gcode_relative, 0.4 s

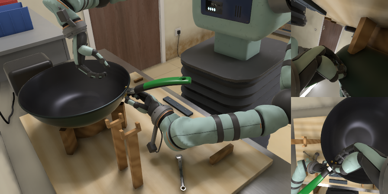R 525 -67 1080, -42 78 -46, 44 -27 -86, 14, tips 13 26 104, 18 53 105, 4 53 105. L 487 -36 997, 53 -76 38, 78 61 13, 1, tips 15 -30 90, 15 -49 92, 5 -37 63. Base. Camera 831 484 1397, -52 -65 -56, -75 66 -7

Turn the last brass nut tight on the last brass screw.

T2 G91 G1 X0.0 Y0.0 Z-0.3 A1.1 B-2.8 C1.5 S0.0
T2 M100 (thumb) 1.0 -1.1 -2.1
T2 M100 (index) 1.2 3.1 -1.6
T2 M100 (middle) 0.0 0.0 -1.6
